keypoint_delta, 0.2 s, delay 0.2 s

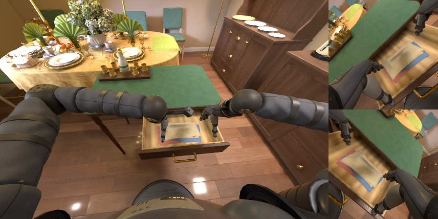R 207 446 274, 3 97 -24, -23 24 94, 95, tips 15 -8 124, 21 102 125, 4 102 125, -12 103 121, -28 101 104. L -3 446 254, 3 97 -24, -5 -24 -97, 95, tips 15 9 124, 21 -101 126, 4 -102 125, -12 -102 121, -27 -99 105. Base. Head -6 50. Camera 1297, 0 77 64, 100 0 0

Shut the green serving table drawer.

R500500499499501505501498497t500500500i500500500m500500500r500500500l500499500 L500500499500499496500500505t500500500i500498499m500500500r500500500l500498499 B413500501 E500500
